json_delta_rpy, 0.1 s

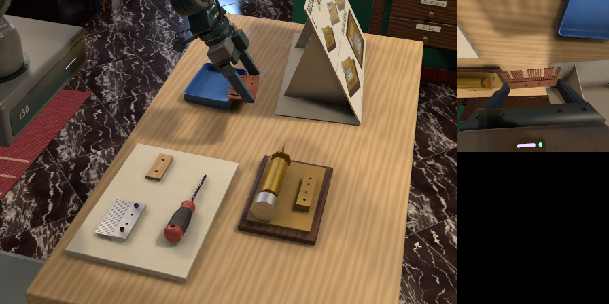R 537 223 114, 56 7 -83, -13 99 0, 99. Base. Camera 825 -1094 898, -20 79 -58, 96 27 4

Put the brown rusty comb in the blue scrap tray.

{"arm": {"position": {"x": -15.2, "y": 18.6, "z": -0.1}, "rotation": {"roll": 0.1, "pitch": 0.2, "yaw": 0.5}, "grip": 0.81}}
